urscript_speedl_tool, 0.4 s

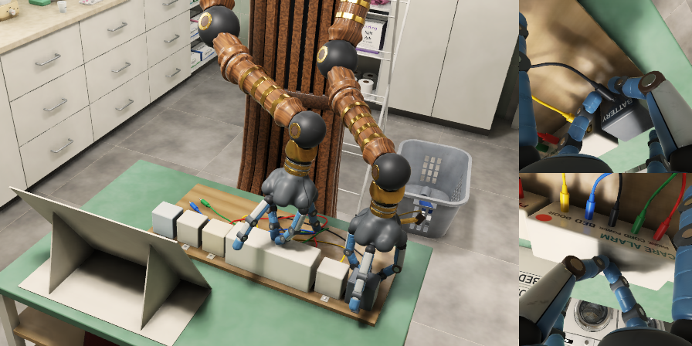R 85 880 1076, -17 98 -12, 56 0 -83, 0, tips 0 -6 179, 126 0 173, 0 8 178, -115 0 177. L 307 946 1023, -4 100 -8, 91 0 -42, 16, tips 0 18 178, 126 0 173, 4 -17 177, -126 0 173. Camera 1854, 3 55 84, 100 -5 0

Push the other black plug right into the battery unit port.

speedl(in_tool([0.000, 0.000, 0.000, 0.00, 0.00, 0.00]), a=5) # right
rq_move(255) # right
set_thumb([0.000, 0.000, 0.000]) # right
set_index([0.000, 0.000, 0.000]) # right
set_middle([0.000, 0.000, 0.000]) # right
set_ring([0.000, 0.000, 0.000]) # right
speedl(in_tool([0.046, 0.000, -0.004, 0.01, -0.07, 0.04]), a=5) # left
rq_move(230) # left
set_thumb([0.000, 0.003, 0.002]) # left
set_index([0.033, 0.000, -0.022]) # left
set_middle([-0.009, -0.007, 0.004]) # left
set_ring([-0.039, 0.000, -0.027]) # left
